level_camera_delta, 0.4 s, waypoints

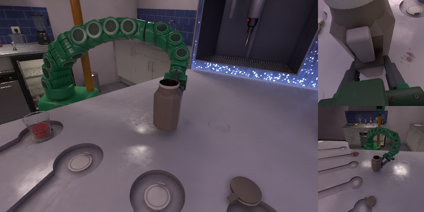R 60 314 590, -20 64 -74, -97 -1 25, 52. Camera 1370, 2 49 87, 100 -4 0

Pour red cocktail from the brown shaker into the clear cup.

R517537498499497499490
